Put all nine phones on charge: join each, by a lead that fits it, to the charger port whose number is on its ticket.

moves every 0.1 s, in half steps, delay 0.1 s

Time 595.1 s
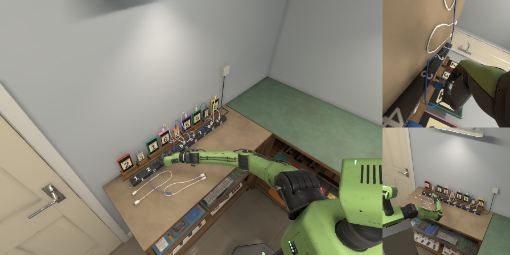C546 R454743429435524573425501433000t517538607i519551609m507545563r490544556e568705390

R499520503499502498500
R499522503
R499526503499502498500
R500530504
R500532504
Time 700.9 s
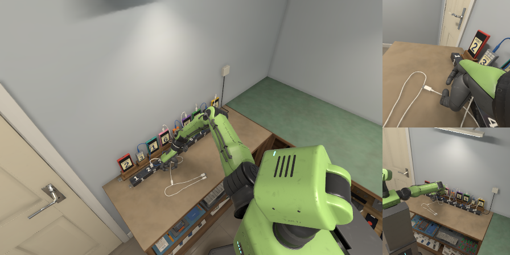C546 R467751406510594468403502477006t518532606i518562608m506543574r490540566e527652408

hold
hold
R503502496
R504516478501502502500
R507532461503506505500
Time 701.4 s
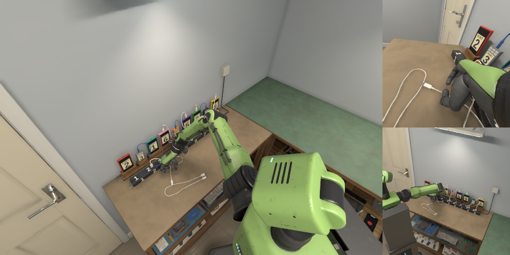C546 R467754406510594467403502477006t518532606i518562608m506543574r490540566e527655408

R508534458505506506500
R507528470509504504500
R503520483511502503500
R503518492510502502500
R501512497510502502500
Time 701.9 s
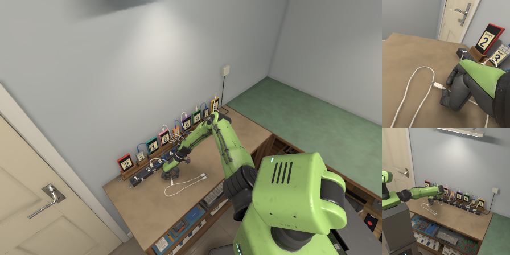C546 R469761398505596473402500481006t518532606i518562608m506543574r490540566e531658408

R502508499507502501500
Rt499504500i500496500
R500504500i500495500
Rt500504500
Ri500495500
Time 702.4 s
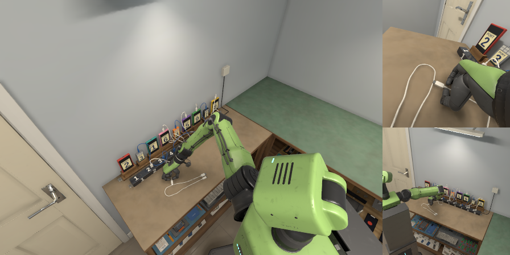C546 R469763398504597477402500482002t517534606i518560608m506543574r490540566e532659408

hold
Rt500502501i501496501
Rt500502501i501496501
Ri501496500
Rt500503500i500497500
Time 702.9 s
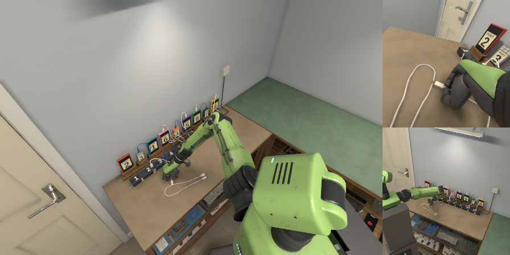C546 R468763398504597477402500482000t518537606i519554608m506543574r490540566e532659408

Rt500501499i500497499
Rt500502498i500497498m500500498r500500498
Rt500503499i500496498
Rt500503499m500500497r500500498
R503498501495498498500r500501498
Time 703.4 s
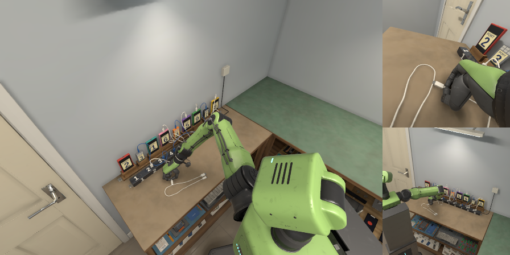C546 R468763398504597477402500482000t518537605i519552607m506543573r490540565e532659408

R503490501489498497500
R501478502482496496500t500505498i501495498m500500499r500501498
R499466503478494496500i501494497m500500498r500500498
R500462500477494494500t501507497m500500497r500500497
R500466500479494495500i502493496m500500497
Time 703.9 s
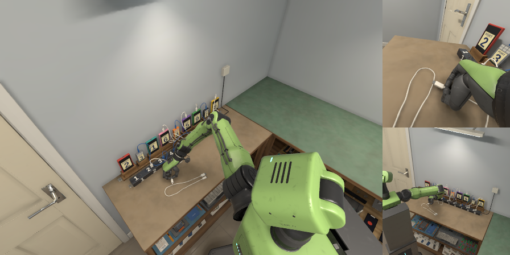C546 R469758398508593465402500478000t517537606i519552608m507544570r490541562e530657408

R500478500487496496500t501508496i502492495m500500497r500501497
Rt501509495m500500497
Rt501510495i499491494r500501498
Rm500501498r500501498
hold
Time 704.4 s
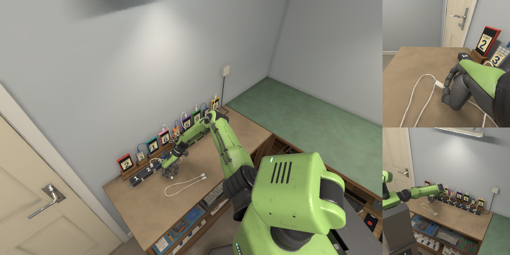C546 R469754398511590458403501476000t517537606i521552608m507544566r490542558e528656408

R500500500
Rt502511494i501490493m500501498r500500499
hold
B500500499
B500500490
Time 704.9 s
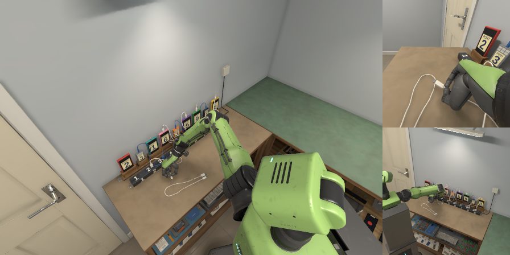C546 R469754398511590458403501476000t517538606i519552608m507545563r490543556e528656408

B500500472
R503500501 B500500453
R504500503498502501500 B500500441
R504500502 B500500437
B500500440
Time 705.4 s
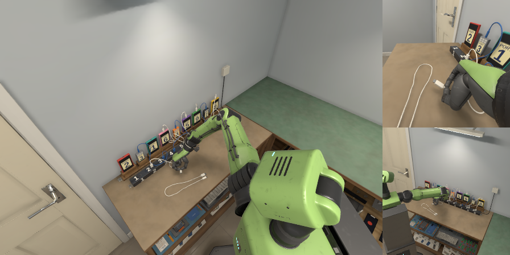C546 R488754412503590456400500493000t517538606i519552608m507545563r490543556e549657412

B500500452
B500500469
hold
R495500497
hold
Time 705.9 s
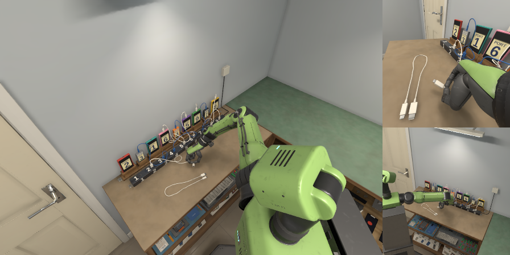C546 R501754419499590456400500503000t517538606i519551608m507545563r490543556e561657413

R499500499
R503500500500498500500
hold
hold
hold
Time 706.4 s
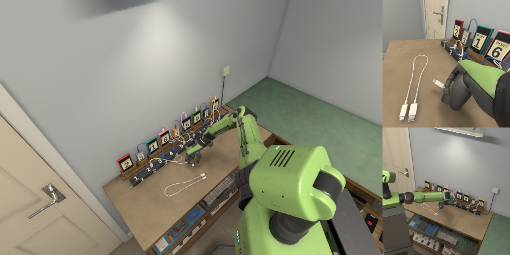C546 R500754419499590456400500502000t517538606i519551608m507545563r490543556e561657413

R496492493503488506500
R494484484505472514500
R489474475509458522500
R487470471510450529500
R485466468511446533500
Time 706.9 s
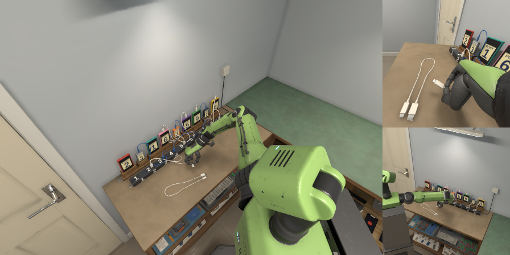C546 R498750415497592461404487475000t517538606i519551608m507545563r490543556e559656414

R486464469512446538500t502512493i502489493
R485464471513448539500t502511494i502490494
R483466472513452542500t502513493i503488493
R477466475514456546500t502515491i503486491
R473468476516458548500t503517489i504485488
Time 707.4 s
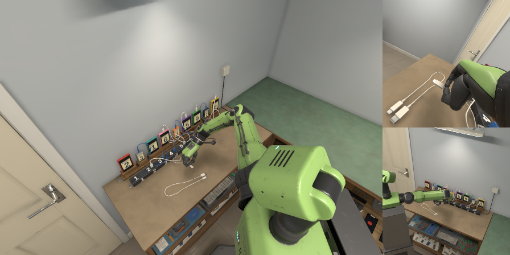C546 R494742408482593467430465438000t517537607i519551608m507545563r490543556e557654414

R467468475518462551500t503520487i504483486
R465470475518466553500t504522486i505481485
R459470475518472556500t504522485i505480484
R453470475519478558500
R446470473519484561500t504523484i505480483
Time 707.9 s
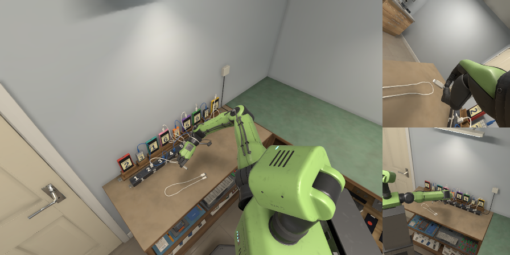C546 R482733402446580473476454414000t517538607i519551609m507545563r490543556e558657414

R442468471519490561500
R435468469521496562500
R429468469521504562500
R421466469521512562500
R415464471521520559500
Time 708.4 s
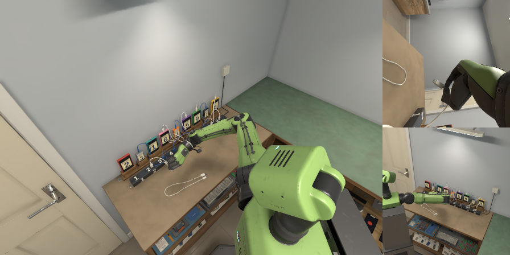C546 R465724395414549482499464407000t517538607i519551609m507545563r490543556e561665412

R408460475521528556500
R403458479521536551500
R399456486519544545500
R397456496518550538500
R397460517518556527500
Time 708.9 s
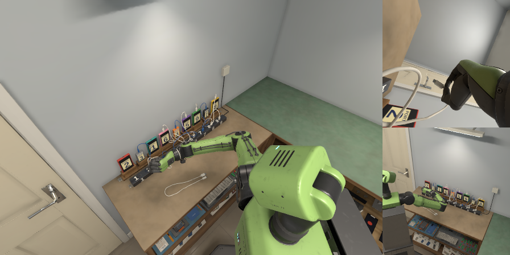C546 R441711392401506515484478404000t517538607i519552609m507545563r490543556e561686403

R400466538518560514500
R404472548514560504500
R407478549510560496500
R405494550508558488500
R401510548504552480500
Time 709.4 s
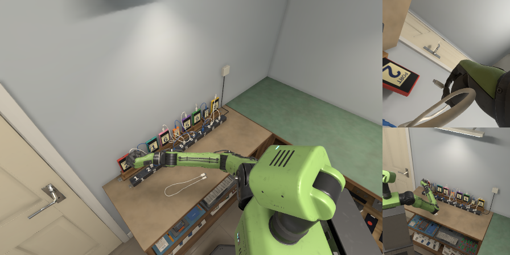C546 R417703403421494562439488421000t517538607i519552609m507545563r490543556e545705388

R417524536501536480500
R443530524501520486500
R475524514499508493500
R494510505
R501502501499502499500t504521486i505481484
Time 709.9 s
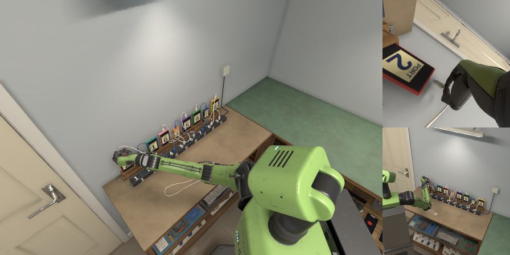C546 R402708411437500578422497437000t517538607i519552609m507545563r490543556e523710375

Rt503517489i504484488m500500499r500501499
Rt502512493i503488492
Ri503489492
hold
Rt502512493
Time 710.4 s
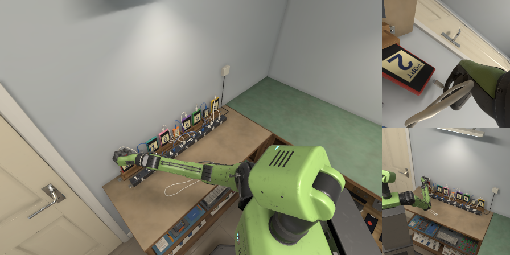C546 R402708411437501578422498437000t517538607i519552609m507545562r490544555e523710375

hold
hold
hold
hold
hold
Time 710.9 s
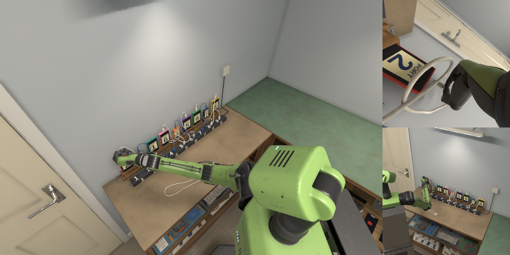C546 R402708411437501578422498437000t517538607i519552609m507545562r490544555e523710375

hold
hold
hold
hold
hold
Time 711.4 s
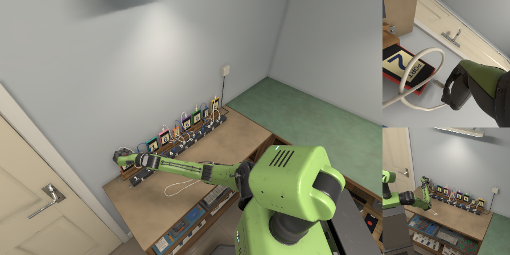C546 R402708411437501578422498437000t517538607i519552609m507545562r490544555e523710375

hold
hold
hold
hold
hold
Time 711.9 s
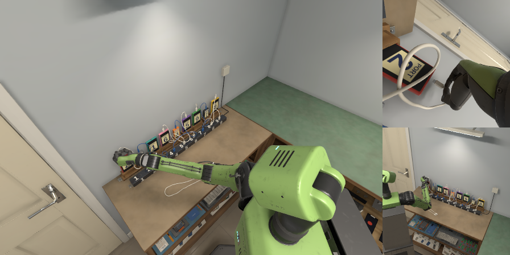C546 R402708411437501578422498437000t517538607i519552609m507545562r490544555e523710375

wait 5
R503500500497500500500
R507500502494500500500
R508500503
R508500503
R507502502
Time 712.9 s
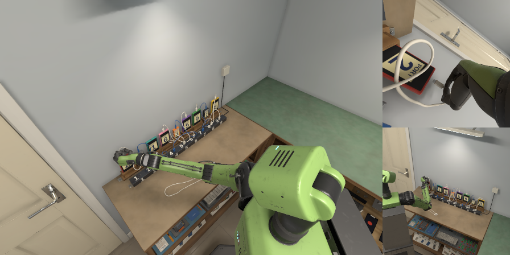C546 R403708411438503578422496438000t517538607i519552609m507545562r490544555e524710376

hold
hold
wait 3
R499504501
R499508501497500500500
R499510501
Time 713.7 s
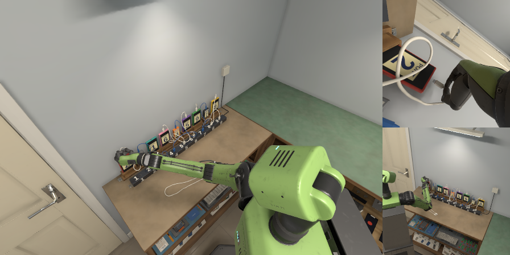C546 R404709412437503578422496438000t517538607i519552609m507545562r490544555e525710376

R499508499
R502508496
R502508493
R502510496500500497500
R501514499t502514492i503487491m500500501r500500501
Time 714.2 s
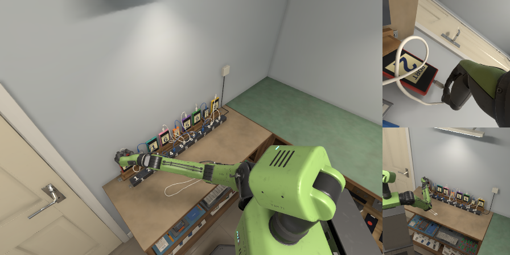C546 R404710411437504578422495437000t517538607i519552609m507545562r490544555e525711376

Rt503516490i504485489
Rt503518489i504483487
R498512504t504520487i504482485
Rt505521485i505480483
Rt505522484i505479482
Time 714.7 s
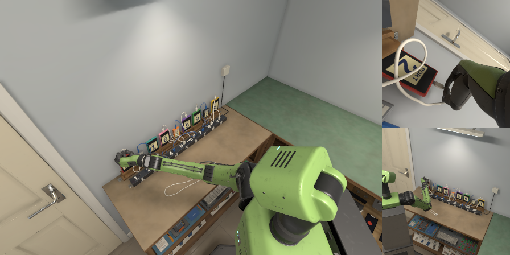C546 R404711411437504578422496437000t516538607i519552609m507545563r490544556e525711375

hold
hold
hold
R499504501
R497496503500500500500
R497492503
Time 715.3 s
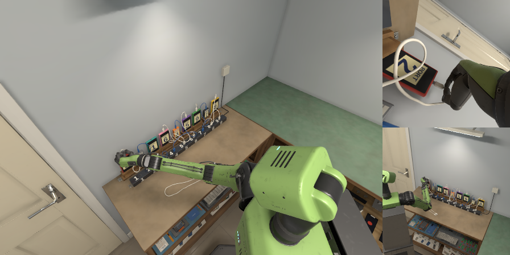C546 R404711411437504578422496438000t516538607i519552609m507545563r490544556e524711375

R497488503t504521486i505480484
Rt503517489i504484487m500500499r500500499
R501494499500500500500t503512493i503488491
hold
hold
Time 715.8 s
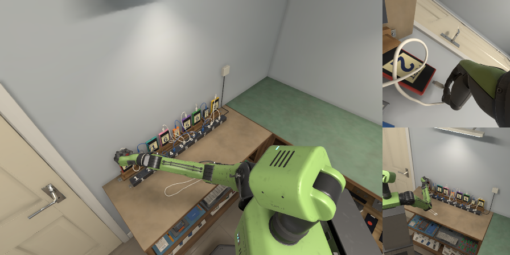C546 R404709411437504578422496438000t517538607i519552609m507545562r490544555e524710376

Rt502512493i503489492m500500501
hold
hold
hold
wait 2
R499494499
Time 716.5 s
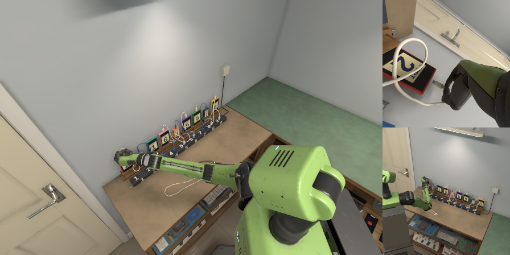C546 R404709411437504578422496438000t517538607i519552609m507545563r490544555e524710376

R499490499
R500486500
R500484500501500501500
R500488500
hold
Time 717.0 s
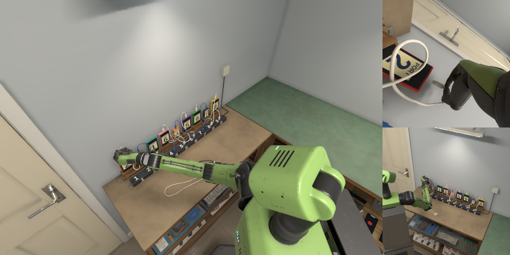C546 R404706411438503578422495438000t517538607i519552609m507545563r490544555e524710376

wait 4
R500500500
R503500503 B500500502
R504500504 B500500505
B500500507
hold
R500498503499502498500
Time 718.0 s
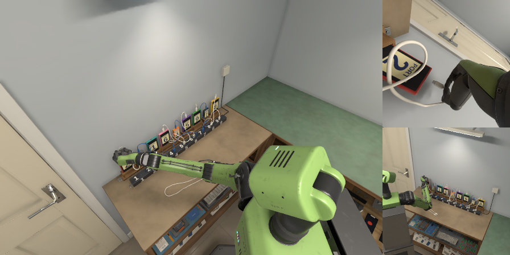C546 R403706410437503577423495437000t517538607i519552609m507545563r490544555e524710377

R504498507
R506498510
hold
hold
hold
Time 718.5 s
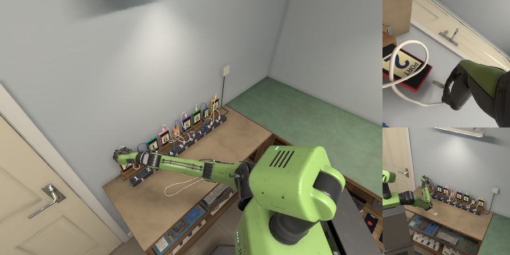C546 R403706411437504578422495437000t517538607i519552609m507545563r490544555e524709377

hold
B500500501
B500500511
B500500528
R497500497 B500500544
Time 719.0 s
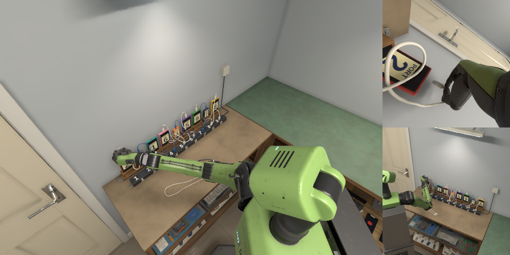C546 R400706406435504576424495435000t517538607i519552609m507545563r490544555e521709376

R496500495 B500500547
B500500536
hold
R505498504
hold
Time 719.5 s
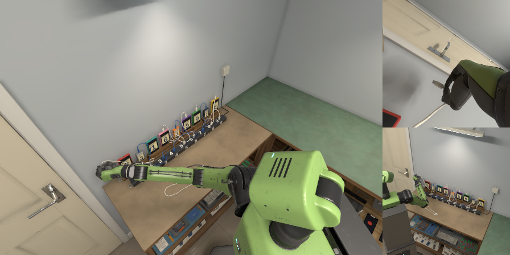C546 R388706389428504569431496428000t517538607i519552609m507545563r490544555e512709371

hold
hold
R499500498
hold
hold
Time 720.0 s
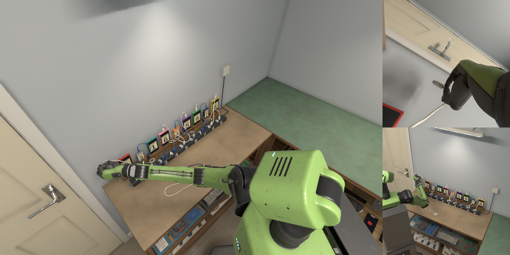C546 R389706389428504569431496428000t517538607i519552609m507545563r490544555e513709371

hold
hold
R513498516499500498500
R526498536498502497500
R542494556497502495500
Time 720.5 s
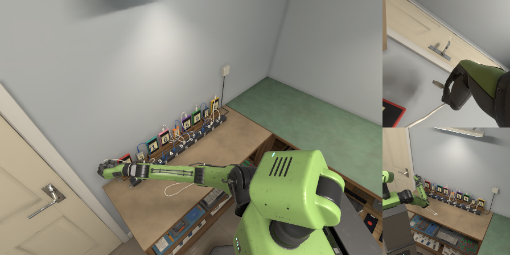C546 R390706391428504569431496428000t517538607i519552609m507545563r490544555e513709372

R551492567498502494500
R556494573497500492500
R552500571499500491500
R535512553
R517520532499500496500
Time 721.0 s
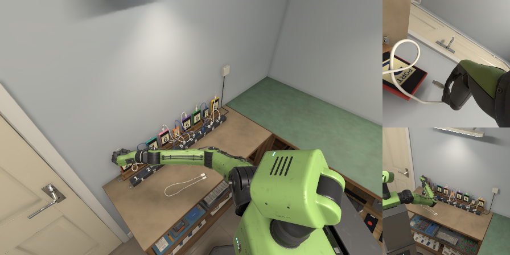C546 R403706409429510569430499428000t517538607i519552609m507545563r490544555e527697391

R504518514
hold
hold
hold
hold
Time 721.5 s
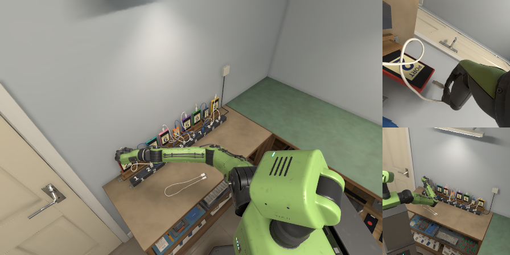C546 R404708411429511570430499429000t517538607i519552609m507545563r490544555e528697392

hold
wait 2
R502506499
R502512499
R500514500
R500512500500500500500
